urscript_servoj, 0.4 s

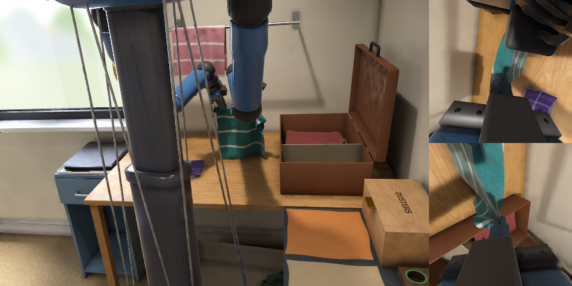R joints -25 20 87 -21 -81 -75, 628 -53 1017, 53 -15 -83, 84 18 50, 2. L joints -16 12 101 -4 -81 -65, 599 80 1027, 52 -8 -85, -85 -18 -50, 3. Torso joints 811. Base. Camera -895 -507 1516, 85 37 -38, 37 -93 -8
servoj([-0.4285, 0.3446, 1.5229, -0.3678, -1.4111, -1.3105]) # right
rq_move(249) # right
servoj([-0.2818, 0.2116, 1.7569, -0.0640, -1.4192, -1.1390]) # left
rq_move(246) # left
set_torso([0.811])
set_base([0.000, 0.000, 0.0000])

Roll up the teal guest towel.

servoj([-0.4319, 0.3232, 1.5180, -0.3686, -1.4102, -1.3061]) # right
rq_move(241) # right
servoj([-0.2944, 0.1834, 1.7559, -0.0708, -1.3996, -1.1257]) # left
rq_move(241) # left
set_base([0.000, 0.000, -0.0001])
